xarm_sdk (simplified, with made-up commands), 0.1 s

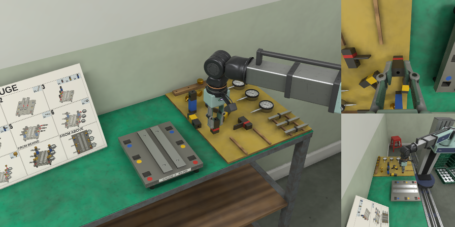R 406 -562 74, 0 0 -100, 100 2 0, 24. Base. Camera 1013 339 926, -35 -72 -60, -89 45 -3
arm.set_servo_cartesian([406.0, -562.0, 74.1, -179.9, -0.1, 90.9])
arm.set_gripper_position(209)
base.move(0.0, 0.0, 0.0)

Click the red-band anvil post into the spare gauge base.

arm.set_servo_cartesian([457.6, -546.7, 110.3, -179.9, -0.1, 90.4])
arm.set_gripper_position(4)
base.move(-0.2, 0.0, 0.0)
